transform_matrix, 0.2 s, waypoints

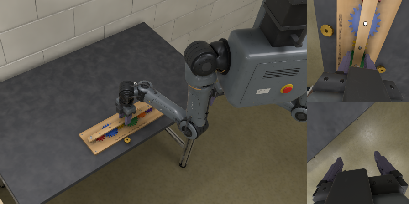R 242 -38 939, 0 0 -100, 0 -100 0, 94. L 243 454 886, 0 0 -100, 90 44 0, 40. Base. Camera -851 736 2342, 61 -23 -76, -23 -97 11
right matrix: 1.000 0.000 0.001 0.242 0.000 -1.000 -0.001 -0.038 0.001 0.001 -1.000 0.939; gripper: 0.094
left matrix: -0.441 0.897 -0.001 0.243 0.897 0.441 -0.003 0.454 -0.002 -0.002 -1.000 0.886; gripper: 0.040
base: 0.000 0.000 0.000

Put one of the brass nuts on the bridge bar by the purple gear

left matrix: -0.279 0.960 -0.001 0.248 0.960 0.279 -0.003 0.454 -0.002 -0.002 -1.000 0.900
